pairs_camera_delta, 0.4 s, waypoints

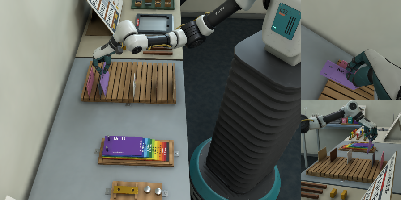R -208 -128 1304, -5 74 68, -100 -7 1, 0, tips 15 41 124, 24 54 125, 6 54 125, -9 41 58, -21 40 52. Base. Camera 1853, 0 -68 -74

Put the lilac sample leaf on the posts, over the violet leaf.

position x=+20 y=+45 z=-69 rotation rx=-2.8 ry=+24.5 rz=+5.6 thumb thumb_x=+3 thumb_y=+17 thumb_z=-7 index index_x=-2 index_y=-8 index_z=-3 middle middle_x=+0 middle_y=-8 middle_z=-4 ring ring_x=-1 ring_y=+2 ring_z=-2 little little_x=+1 little_y=+0 little_z=+0 | base forward=+0 left=+0 turn_left=+0.0
